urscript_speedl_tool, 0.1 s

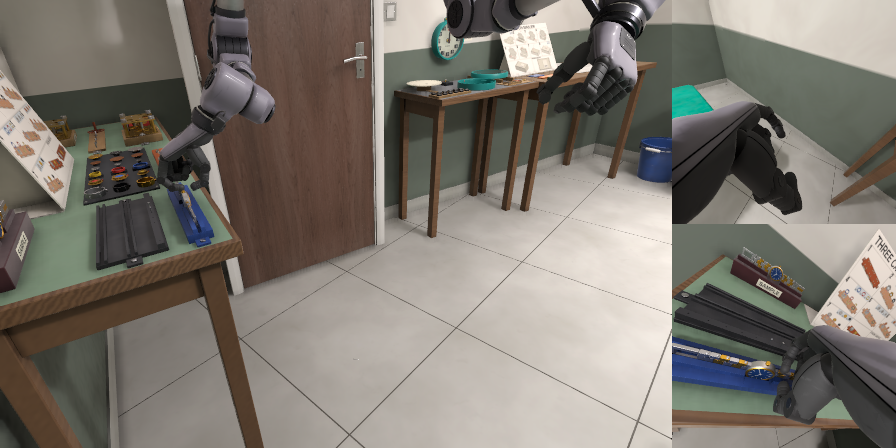R -321 300 746, -3 100 -2, -99 -4 -13, 2, tips 15 33 109, 22 58 107, 5 44 74, -11 40 66, -27 38 59. L 302 141 585, -63 77 8, 3 -7 100, 32, tips 15 -14 109, 24 -79 111, 5 -43 74, -11 -40 66, -27 -38 59. Base. Camera 1197, -3 47 88, 100 6 0

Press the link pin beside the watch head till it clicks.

speedl(in_tool([0.000, 0.000, 0.000, 0.00, 0.00, 0.00]), a=5) # right
rq_move(246) # right
set_thumb([0.000, 0.000, 0.000]) # right
set_index([-0.004, 0.013, 0.015]) # right
set_middle([0.000, 0.000, 0.000]) # right
set_ring([0.000, 0.000, 0.000]) # right
set_little([0.000, 0.000, 0.000]) # right
speedl(in_tool([0.000, 0.000, 0.000, 0.00, 0.00, 0.00]), a=5) # left
rq_move(169) # left
set_thumb([0.000, 0.000, 0.000]) # left
set_index([0.000, 0.000, 0.000]) # left
set_middle([0.000, 0.000, 0.000]) # left
set_ring([0.000, 0.000, 0.000]) # left
set_little([0.000, 0.000, 0.000]) # left
set_base([0.000, 0.000, 0.00])
